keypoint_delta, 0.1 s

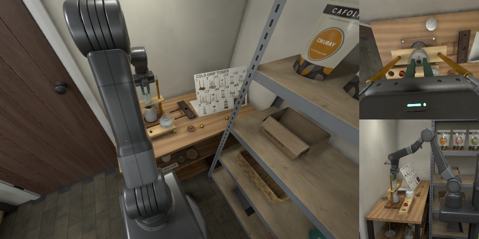R -199 489 679, -5 99 13, 91 -1 42, 19. Base. Camera 1458, 0 73 68, 100 0 0

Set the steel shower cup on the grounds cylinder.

R500472504500499499500499500 B500500500
